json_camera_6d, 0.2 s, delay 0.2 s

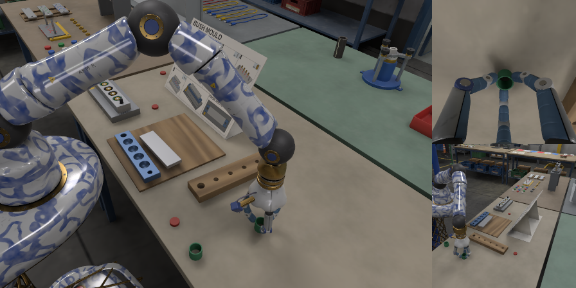R 117 197 823, -2 76 64, -4 -65 76, 28, tips 0 -21 147, 20 12 147, -19 10 147. Base. Camera 707, 3 -76 -64
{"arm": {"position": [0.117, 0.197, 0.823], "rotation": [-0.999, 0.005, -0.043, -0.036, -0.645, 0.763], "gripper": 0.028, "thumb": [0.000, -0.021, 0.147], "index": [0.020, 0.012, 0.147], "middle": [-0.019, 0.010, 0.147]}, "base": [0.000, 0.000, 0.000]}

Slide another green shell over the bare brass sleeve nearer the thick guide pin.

{"arm": {"position": [0.118, 0.191, 0.818], "rotation": [-0.999, 0.005, -0.043, -0.036, -0.645, 0.763], "gripper": 0.012, "thumb": [0.000, -0.010, 0.142], "index": [0.006, 0.004, 0.140], "middle": [-0.004, 0.002, 0.139]}, "base": [0.000, 0.000, 0.000]}
